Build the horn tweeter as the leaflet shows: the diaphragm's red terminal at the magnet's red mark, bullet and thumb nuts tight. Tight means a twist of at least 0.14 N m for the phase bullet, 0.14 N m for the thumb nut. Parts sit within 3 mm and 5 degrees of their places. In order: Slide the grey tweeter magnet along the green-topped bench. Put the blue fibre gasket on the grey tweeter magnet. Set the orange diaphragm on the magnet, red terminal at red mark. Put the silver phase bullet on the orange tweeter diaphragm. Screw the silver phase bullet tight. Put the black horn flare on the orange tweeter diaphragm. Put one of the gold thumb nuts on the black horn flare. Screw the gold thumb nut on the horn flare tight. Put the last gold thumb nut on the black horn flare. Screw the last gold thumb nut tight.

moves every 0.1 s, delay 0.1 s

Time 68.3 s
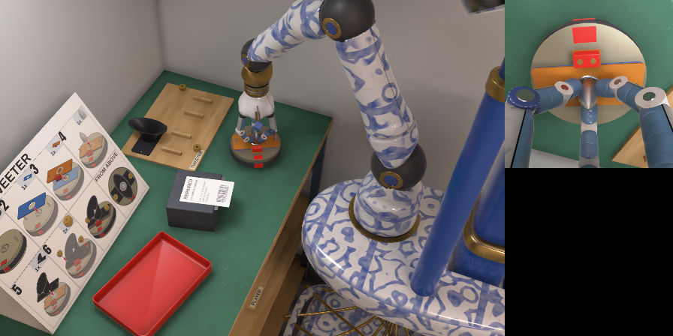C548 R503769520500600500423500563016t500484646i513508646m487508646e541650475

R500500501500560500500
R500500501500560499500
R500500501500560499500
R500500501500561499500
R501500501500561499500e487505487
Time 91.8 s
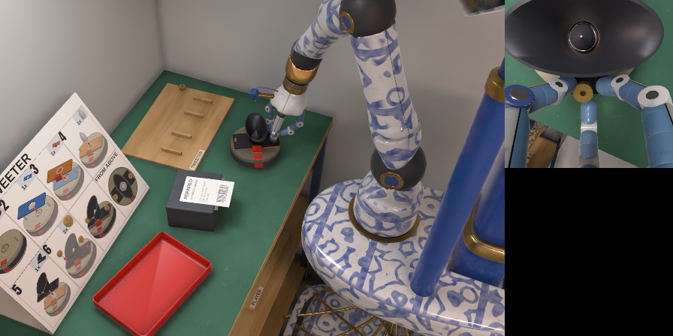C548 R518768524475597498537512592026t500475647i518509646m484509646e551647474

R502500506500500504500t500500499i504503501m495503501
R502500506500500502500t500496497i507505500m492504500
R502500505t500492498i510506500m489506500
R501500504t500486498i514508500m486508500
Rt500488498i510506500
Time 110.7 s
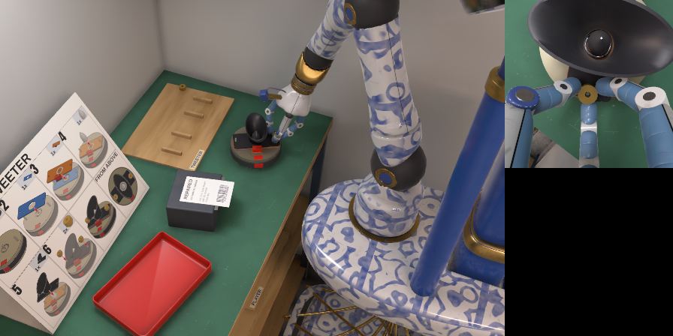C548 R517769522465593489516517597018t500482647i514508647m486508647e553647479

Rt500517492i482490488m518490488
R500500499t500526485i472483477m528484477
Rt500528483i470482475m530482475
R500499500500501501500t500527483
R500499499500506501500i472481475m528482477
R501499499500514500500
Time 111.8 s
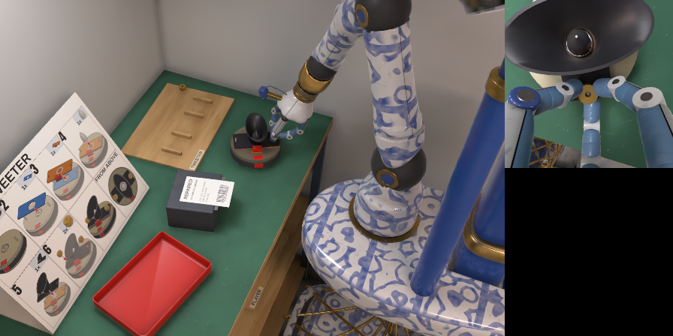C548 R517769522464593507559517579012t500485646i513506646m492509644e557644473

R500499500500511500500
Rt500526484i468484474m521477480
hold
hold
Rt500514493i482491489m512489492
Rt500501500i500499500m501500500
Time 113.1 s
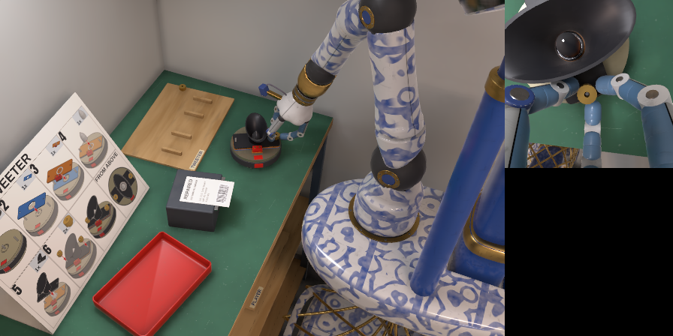C548 R517769522464593510566517573021t500479646i517507646m488512644e558644472

R500499501500480500500m496500501
R500499502500471500500i501502501m495499502
R500500502500468500500t500500501i500502501m495499502
R500500502500470500500
R500500501500475500500m498500501
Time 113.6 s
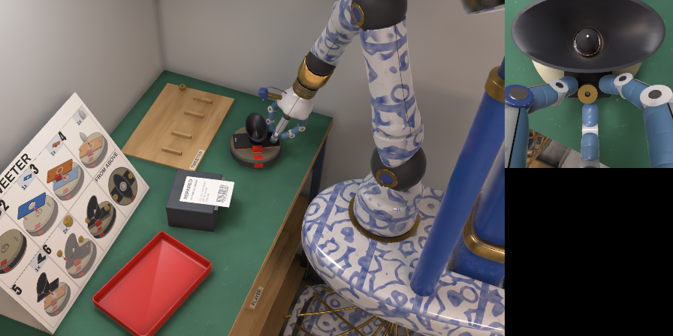C548 R517769522465593492522517596026t500479647i519510647m483511646e554646478

R500500501500483500500
R499500500500492500500m499500500
Rt500506500i495497500m504497500
hold
R500499500500500500500t500506500i495497500m504497500
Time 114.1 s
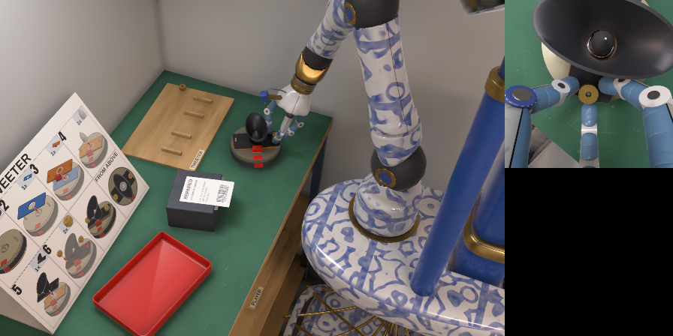C548 R517769522466593488511517598020t500483647i516509647m485509647e553647480

Rt500501500i495497500m504497500
R500500501t500507497i493496496m506496497
Rt500517491i481489487m519489488
Rt500526484i471484477m528484478
Rt500527483i470483476m529484477
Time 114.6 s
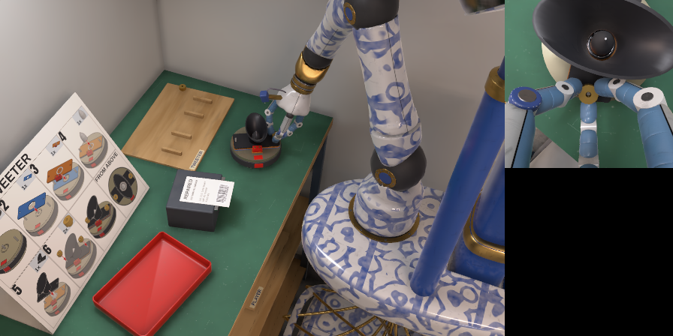C548 R517769522466593488511517598014t500484647i513507646m488507645e553647480

Rt500527483i469482475m529484477
R500498501500501501500i468482474
R500498501500507501500
R500499500500516500500
R500499500500524500500
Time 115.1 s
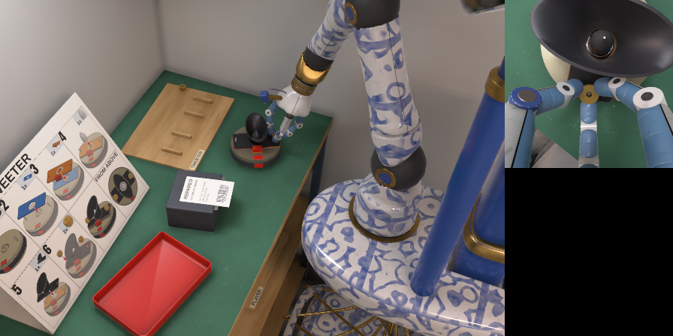C548 R517769522465593491521517596013t500485646i514506646m489507645e554647479

R500498500500529501500
R500499499500531501500
R501499499500530500500t500527483i466487474m526481479
R501498500500523500500i465489474m524479480
R501498501501512501500i463490473m522477480
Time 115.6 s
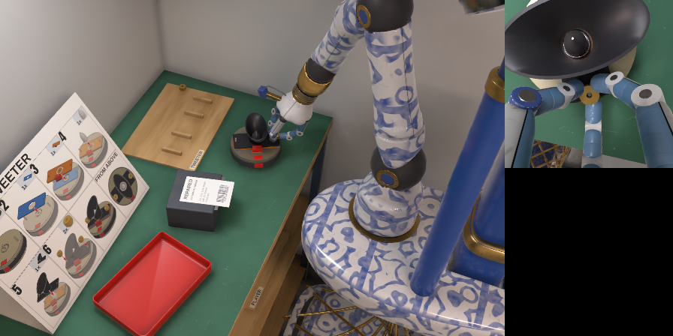C548 R517769521465593510565517574013t500486646i516501646m493512644e558644472

hold
Rt501525484i462492473m521475480
hold
Rt500514493i479493488m513488491
Rt500501500i500499500m501500500
Rt500499500i501500500m499501500
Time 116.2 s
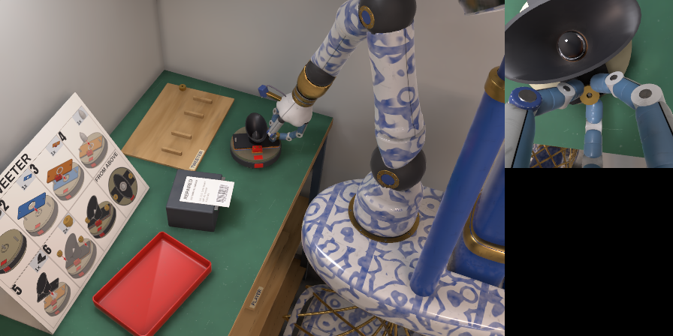C548 R517769521464593510566517573014t500486646i516501646m492512644e558644472

Rt500499500i501501500m499501500
R500499501500500500500t500499499i501501499m498501500
Rt500499499i501502499m498501500
Rt500497499i503506500m493501501
Rt500496499i502507500m493499501
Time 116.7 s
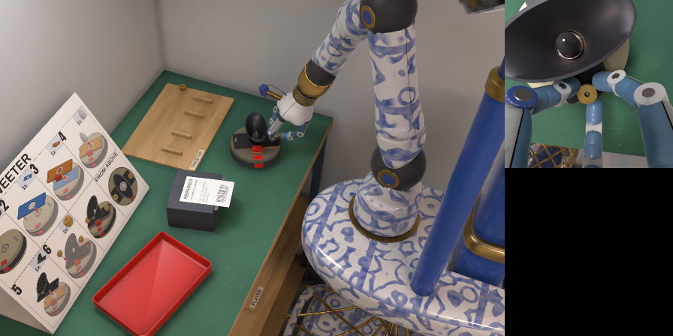C548 R517769522464593511566517573021t500481646i519503646m490513644e559644472

Rt500496500i501506501m493499502
Rt500498500i500504500
R500500500500496500500t500499501i500503500m496500501
R500500501500488500500
R500499501500484500500t500499500i501502500m497500500
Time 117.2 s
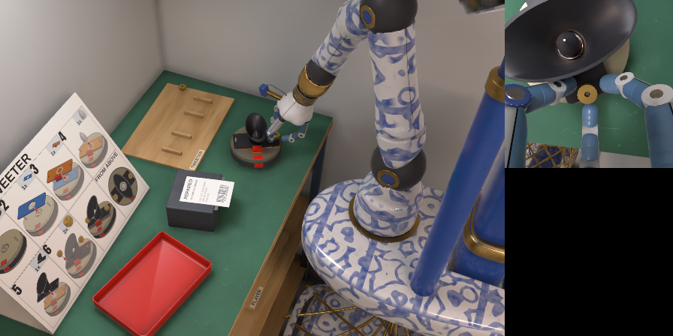C548 R517769522464593508560517578030t500477647i520511646m481512646e558644473

R500499501500486500500
R500500500500488500500
R500500501500488500500
R500500501500490500500
hold
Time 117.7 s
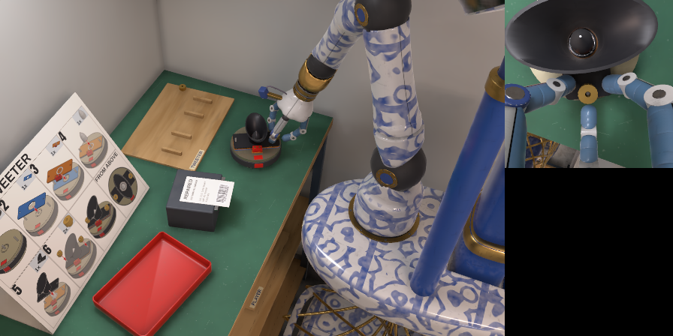C548 R517769522463593500541517590032t500476646i521512646m479512646e556645476

hold
hold
R503492501
R506483502
R506475504
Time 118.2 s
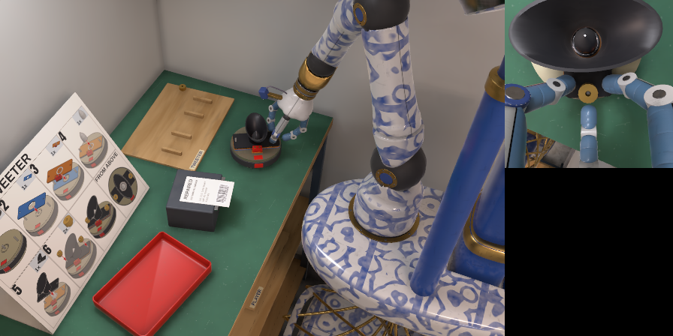C548 R518767522463593499541517590032t500476646i521512646m479512646e559644474

R501473508500501499500t500498500i502501500m498501500
R487479518500502497500
R472487527501502495500e476506506
R462493532501503495500
R459494533502503496500
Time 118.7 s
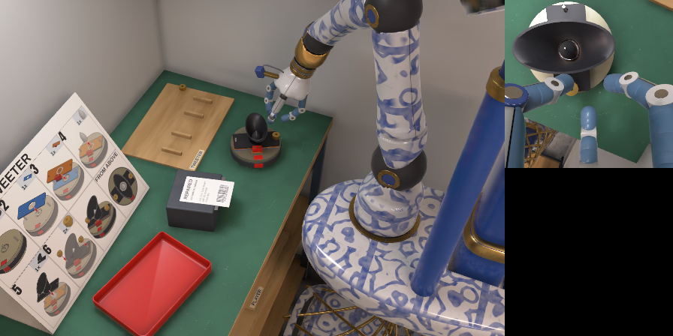C548 R512756531467595501544514589036t500474646i522513646m477513646e554645473

R459494535502503496500
R458495535503504496500
R458497535503504495500
R458499535503504496500
R458503535503503497500
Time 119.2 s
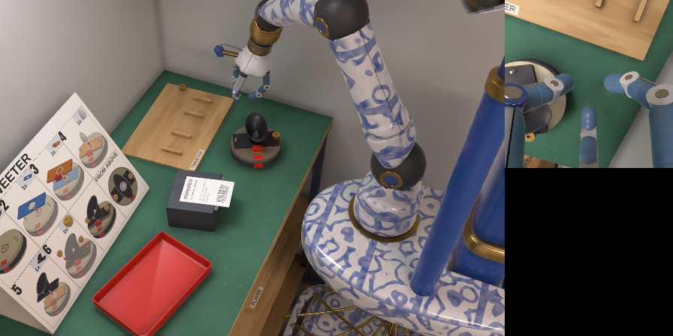C548 R490754549477597506550507586036t500474646i523513647m477513646e534656481

R458507535503503498500
R458508535502503498500
R458508535502503498500
R458508535502502498500
R460508535502502498500
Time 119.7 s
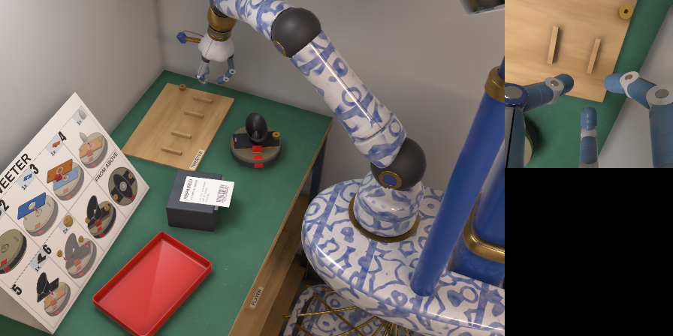C548 R468757566484598510555500584036t500474646i523513647m477513646e518678495

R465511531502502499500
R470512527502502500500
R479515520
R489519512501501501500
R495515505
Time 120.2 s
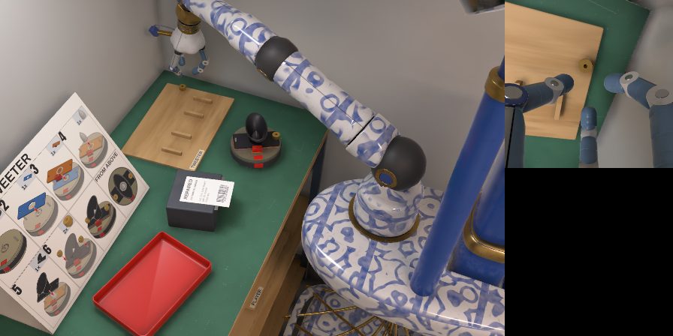C548 R452763579487598513557497582036t500474646i523513647m477513646e515705511

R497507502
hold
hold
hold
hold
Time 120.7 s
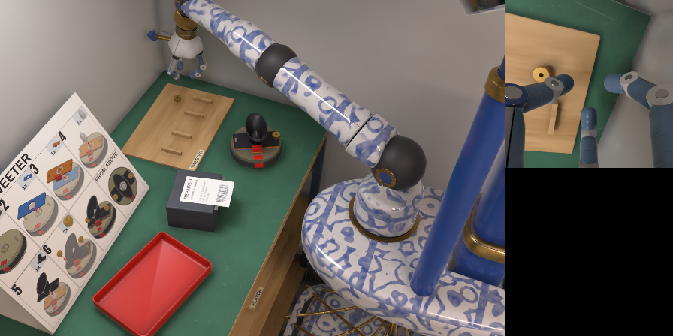C548 R451766580486598513557497582036t500474646i523513647m477513646e515706511

hold
R499500494500499499500
R498500487499497498500
R495500479499496498500
R494500474498494497500
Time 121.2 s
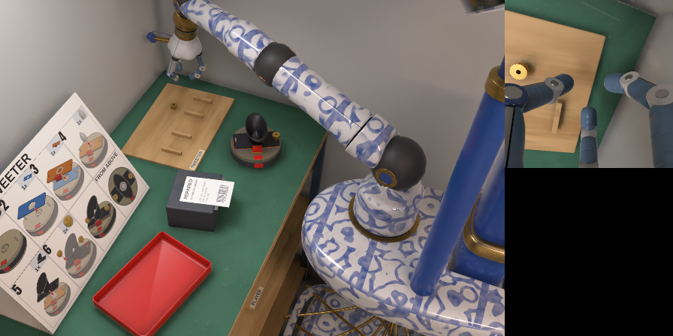C548 R450767575488598512554496584036t500474646i523513647m477513646e513702507

R493499471497492496500
R492499473497491495500
R493500478497492496500
R495500483497494497500
R498500491
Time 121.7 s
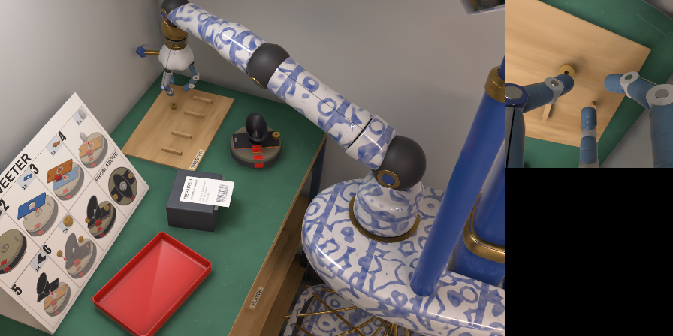C548 R447766562493600506542497591036t500474646i523513647m477513646e509700502

hold
hold
hold
R499500495499500499500
R498499490
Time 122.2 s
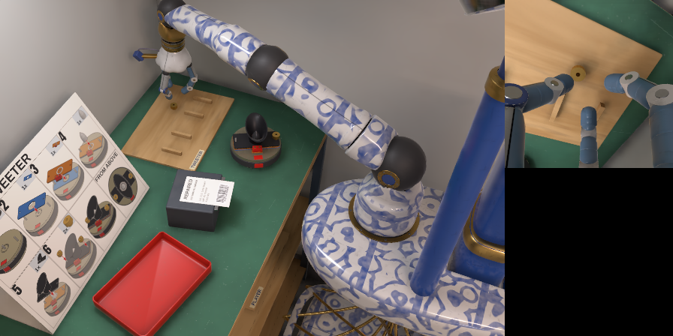C548 R447767561494600505542498591036t500474646i523513647m477513646e509700501

R498499491499500499500
R499499496
hold
hold
R500507500t500502500i498499500m502499500
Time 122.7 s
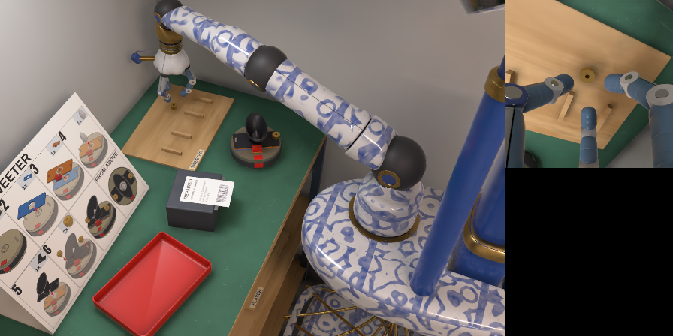C548 R446767559495600504542498591036t500474646i523513647m477513646e508700500

R500515500i496498499m504498499
R500521500i498499500m502499500
R500521500t500503499i496498499m504498499
R500517500t500500501i501500500m499500500
R500513500
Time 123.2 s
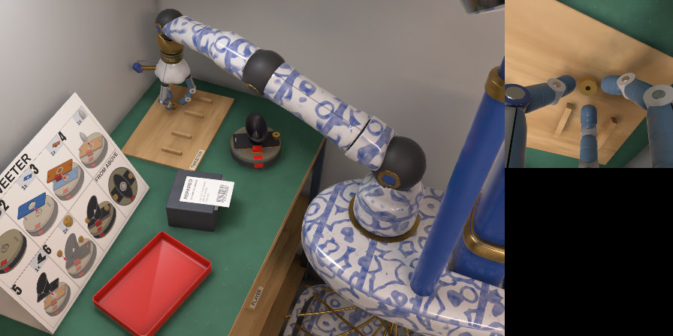C548 R446776559495600504542498591030t500477646i520511646m480511646e507703500

R500507500t500499501
hold
hold
Rt500504500i498499501m501500501
Rt500510500i493497501m506497501
Rt500511499i490495500m510495500
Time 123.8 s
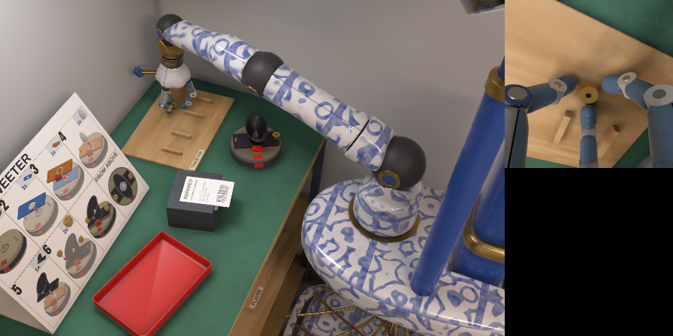C548 R446778559495600504542498591028t500480647i519511647m480511647e507703500

Rt500506500i495497500m510495500
Rt500504500i495497500m505497500
Rt500503499i496497498m503498498
Rt500508496i490494494m507496495
Rt500511494i485492491m513493492
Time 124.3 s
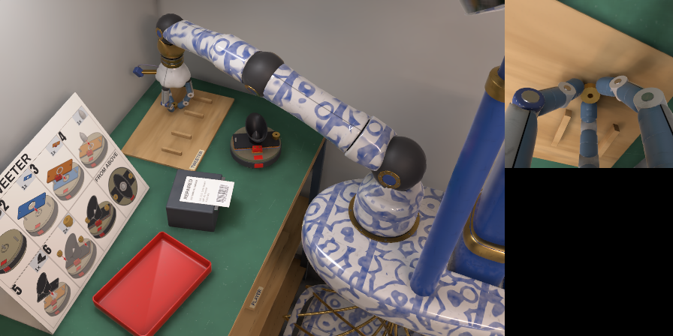C548 R446778559495600504542498591015t500486647i514508647m486508647e507703500

Rt500511494i485492491m514492492
R500497500
R500494500
R500489500i486491492m513493493
R500485500
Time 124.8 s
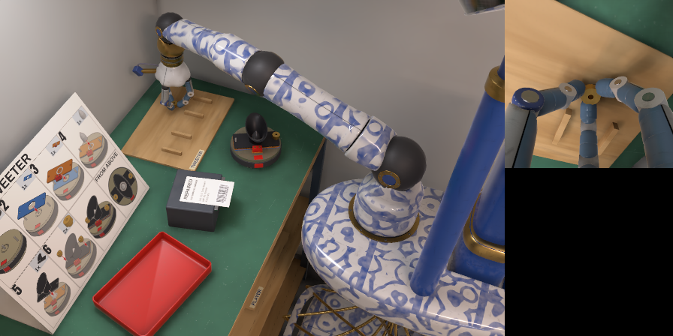C548 R446775559495600504542498591014t500487646i514508647m486507646e507703500

R500482500
R501482500
R501485500
R500490500
R500495500
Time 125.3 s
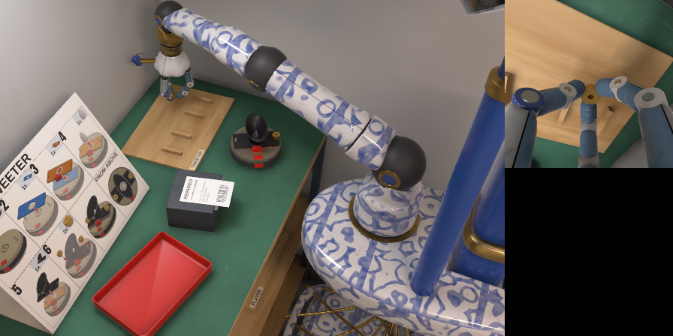C548 R446767559495600504542498591014t500487646i514508647m486507646e508700500

hold
hold
hold
R500491499500498500500
R502482497500494500500
R507479492500483499500e501481489
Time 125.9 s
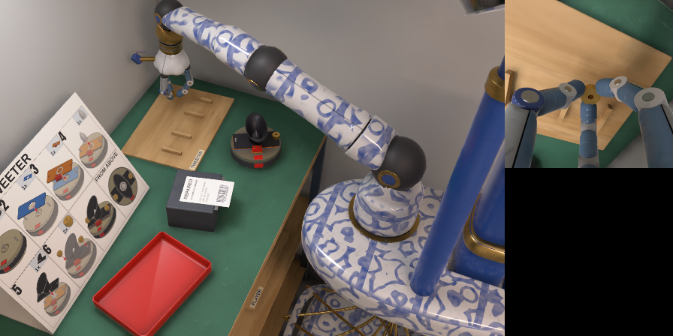C548 R446764558495600504538498592014t500487646i514508647m486507646e509698500

R511481487501472498500
R513483485501467498500
R515485484500466497500
R515486484500465497500
R514487483500465498500m513494493
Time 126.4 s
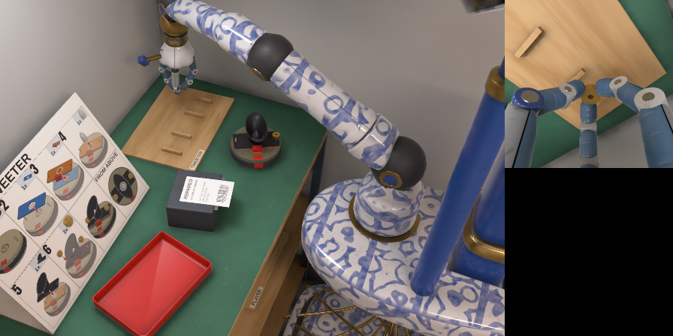C548 R453756552497600503489497599014t500487646i514508647m486507646e512683492

R514488484500465498500
R514490484500466498500
R514493484500466498500
R515494484499465497500
R514495484499465497500
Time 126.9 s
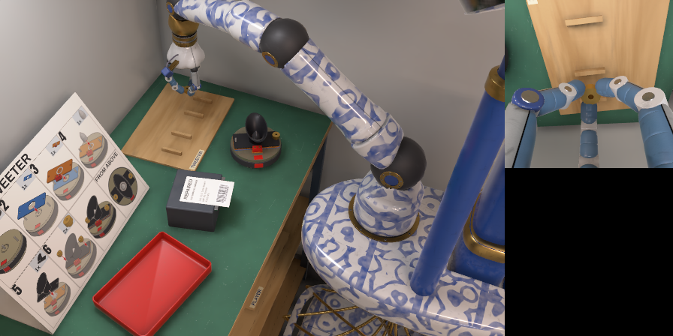C548 R460751543499600502432498573014t500487646i514508647m487508646e518671486

R514497485499466498500
R515498484498466499500
R515499485498465498500
R514500485498465498500
R514501484498465499500
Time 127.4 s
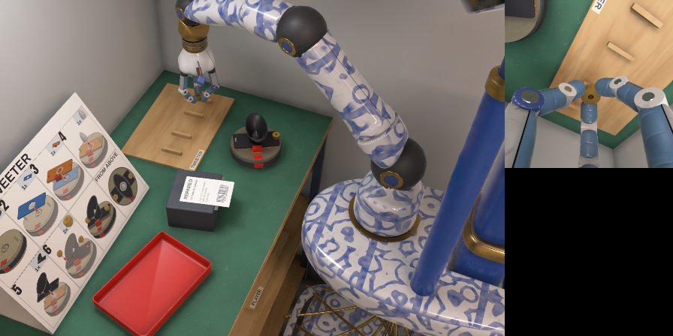C548 R468750536502600500402502518014t500487646i514508647m487508646e525663483

R514501484498466499500
R514501484498466499500
R514501484498466499500e511491494
R515502485497465499500
R515503484497465499500
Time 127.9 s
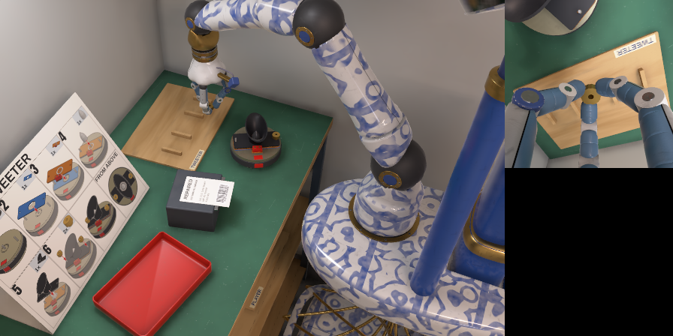C548 R476751527505600499410504457014t500487646i514508647m487508646e532657480

R514504485497466499500
R515507486497468499500
R515511487497470499500
R515517489498475500500
R514521492498481500500
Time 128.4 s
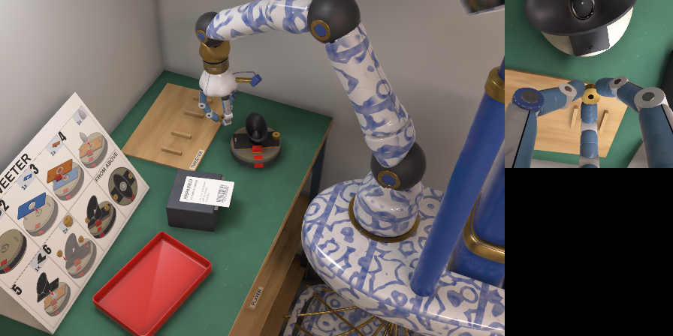C548 R484755520508600497449502414014t500487646i514508647m487508646e538654480

R511521496499490500500
R508518499
R504511500
R501504500500500500500
hold
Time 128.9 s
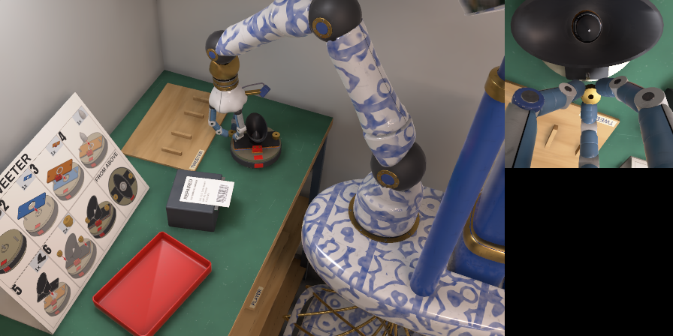C548 R488764518508600497461501408014t500487646i514508647m487508646e537654481

hold
R504502502
R508504503
R506504502
R502503501t501510495i485492492
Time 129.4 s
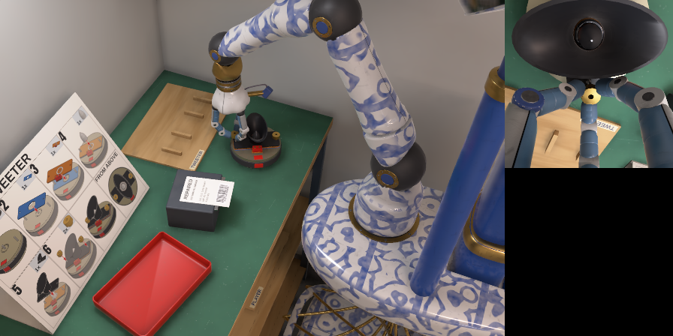C548 R490765519508600497461500408014t500487646i514508647m487508646e538654482

R500503500
R500503500
R500503500
R500504500
R500505500
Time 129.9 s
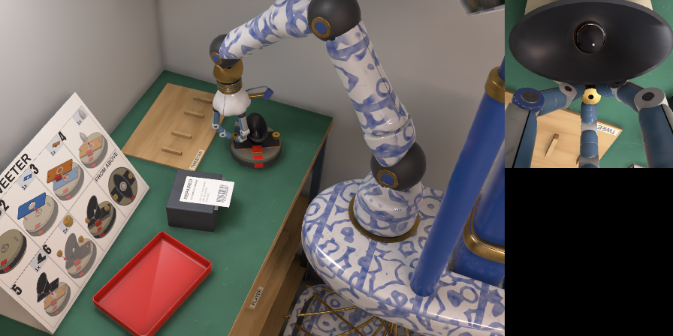C548 R490767519508600497461501408014t500487646i514508647m487508646e537655482

R500505500
R500503500
hold
Rt501510495i484492491m511494494
hold
Rt501507497i488494494m509496496
Rt500502499i496498498m503499499
R500501499500500499500t500499500i501500500m499500500
R499500497503500496500t500498500i501500500m499500500
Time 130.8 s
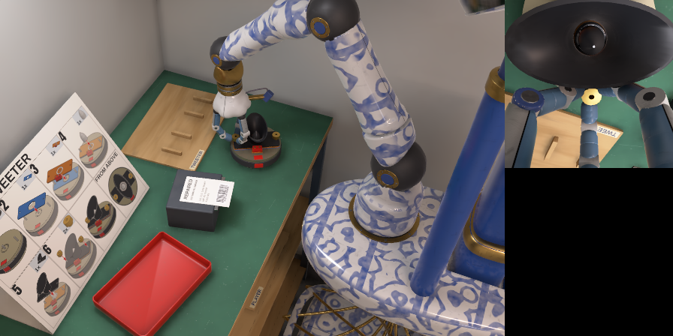C548 R490768519508600497461501408015t500486646i515509647m486508646e537655483

R498500494506499493500t500500499i499500500
R497501493505499490500t500500499i500501500m500501500
R497501494503500489500t500500499i502502500m498502500
R497502494501500490500t500494499i507504500m493505500
R497502494501500491500t500499499i503501500m497502500
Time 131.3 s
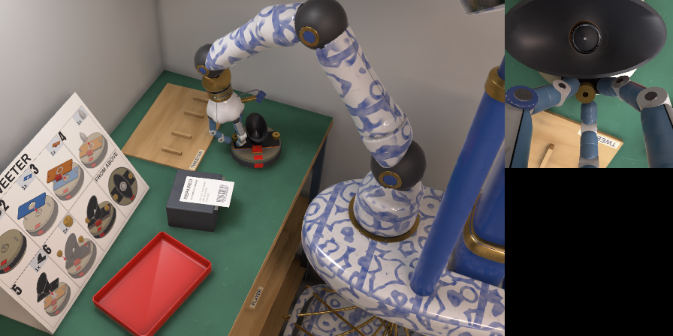C548 R489768517525597504463514408028t500476647i519511647m482511646e530658479

R498502494501500494500t500495499i506503500m493504501
R498502494500500496500t500498499i503501500
R498501494t500493498i507504499m491505500
R498501495t500489498i510506500m489506500
Rt500485498i513508500m487507500
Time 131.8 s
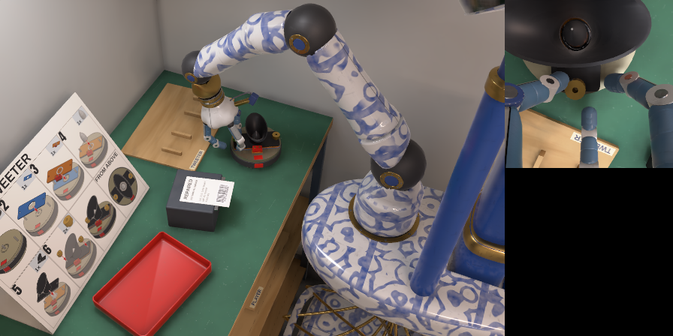C548 R488769514530595505464516408052t500464646i528516647m472517647e526661479

Rt500486498i510506500m491505500
Rt500496501
Rt500502502
Rt500505502
R499500498500501500500
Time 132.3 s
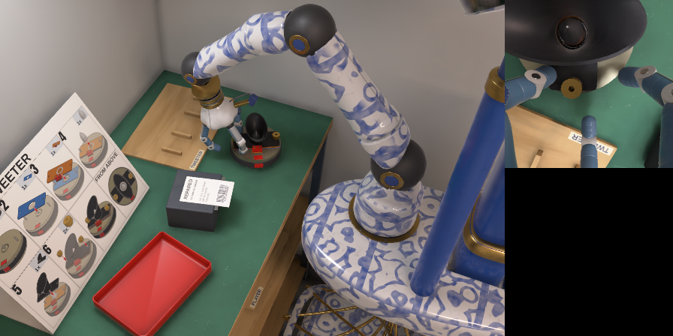C548 R488769514530595505464516408067t500457647i536521647m465520647e526661479

R498500495
R502500492
R506500489
R505500486
R500500485
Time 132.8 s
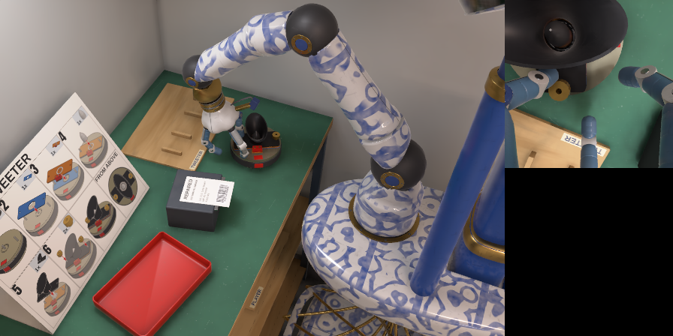C548 R489769510530595505463516409067t500457647i536521647m465520647e527659476

R494499487
R490499489t500505499
R485500494t500506499
R482500501t500506499
R483501509
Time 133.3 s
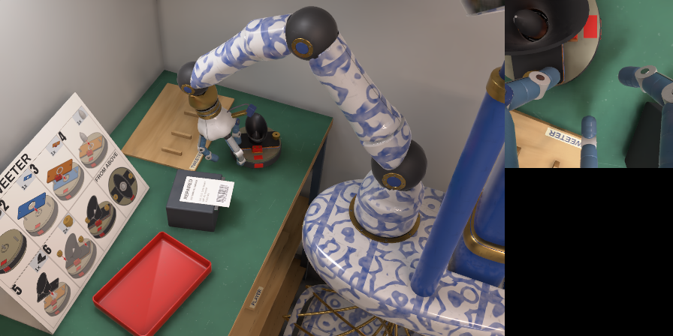C548 R485769505530595505462516409064t500462646i536521647m465520647e525660475

R490501512
R498500513t500498500
R503500514t500496501
R508500512t500494501
R512500509t500492501
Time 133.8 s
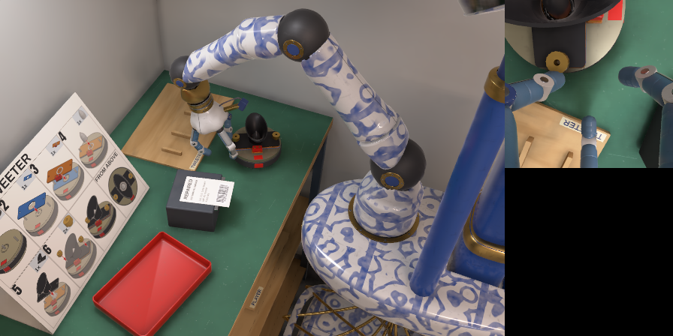C548 R483769512530595505463516408064t500463646i536521647m465520647e524662478

R516500503t500492501e506494497
R517500497t500494501
R512499492t500498501
R507499489t500502500
R501500486t500503500
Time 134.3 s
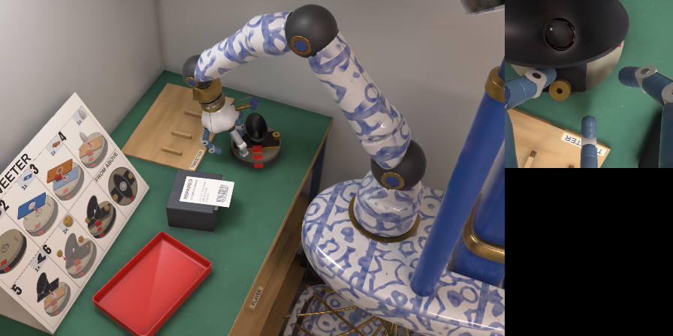C548 R490769509530595505463516409068t500456647i536521647m465520647e527659476

R495500486t500503499
R490500489t500504499
R486500493t500506499
R483500499t500507499
R482500507t500505500
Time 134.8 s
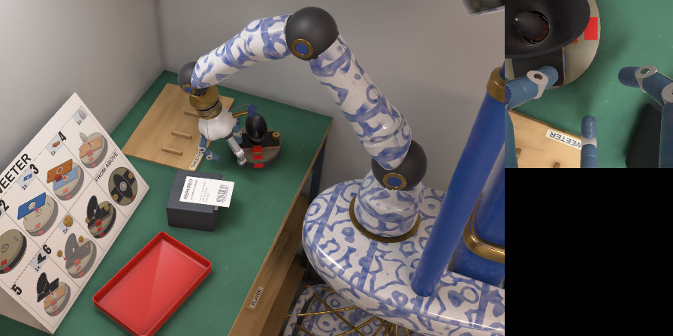C548 R485769505530595504461516409065t500461646i536521647m465521647e525660474

R488501513
R496500514t500499500
R502500514t500496500
R506500513t500494501
R512500509t500493501
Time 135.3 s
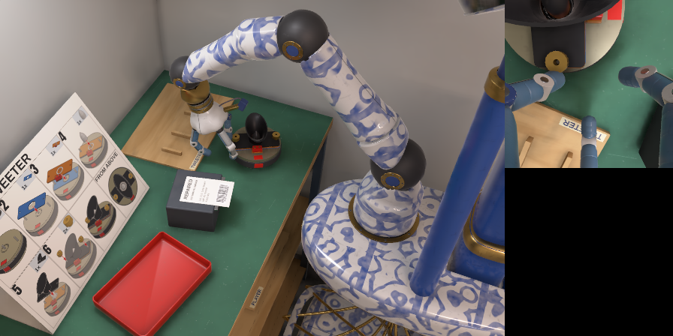C548 R483769512530595505463516408063t500463646i536521647m465521647e523663478

R515500505t500492502
R516500498t500494501
R514500492
R508499488t500501500
R503499487t500503500
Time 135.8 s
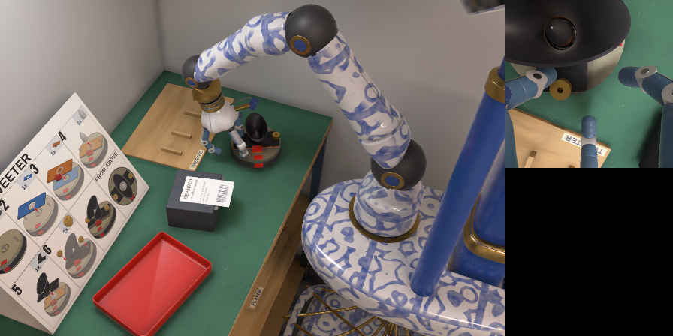C548 R489769510530595505463516409068t500456647i536521647m465521647e527659476

R496500487
R491500488t500504499
R487500492t500505499
R483500498t500506499
R482501506t500504499
